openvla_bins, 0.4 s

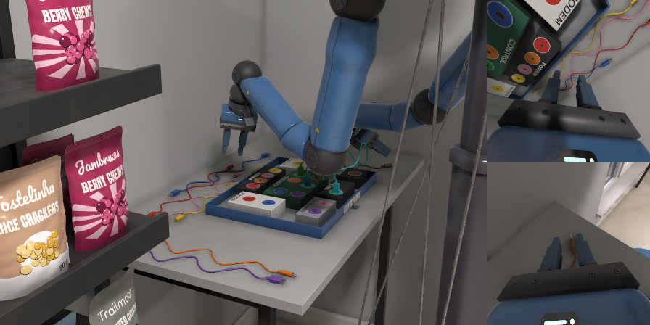R 438 -41 1970, 75 47 46, 35 31 -88, 30. L -31 -38 1713, -17 83 53, -98 -12 -14, 33. Base. Camera 1468, -1 -95 -33

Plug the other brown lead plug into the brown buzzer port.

136 155 140 130 140 129 82 128 128 128 128 128 128 89 128 128 128
